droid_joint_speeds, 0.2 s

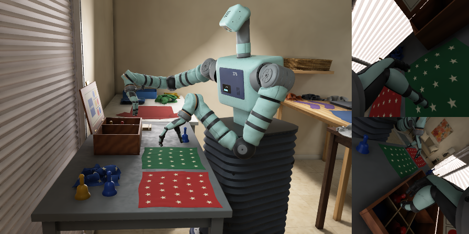R joints 34 66 -14 90 134 -103 -34, 471 -352 140, 0 -1 -100, 12 99 -1, 22, tips 13 21 105, 17 56 106, 4 57 105. L joints 27 -1 -40 118 31 -133 90, 405 -2 80, 0 0 -100, -100 0 0, 81, tips 13 10 103, 18 -89 104, 3 -89 105. Torso joints 216. Base. Camera 875 1062 478, -40 -88 -24, -91 41 3

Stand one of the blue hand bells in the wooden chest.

[-0.46, 0.15, 0.14, 0.83, -0.01, 0.24, 0.10, 0.72, 0.000, 0.000, 0.000, 0.000, 0.000, 0.000, 0.000, 0.000, 0.000, 0.00, 0.00, 0.00, 0.00, 0.00, 0.00, 0.00, 0.00, 0.000, 0.000, 0.000, 0.000, 0.000, 0.000, 0.000, 0.000, 0.000, 0.000, 0.000, 0.000, 0.00]
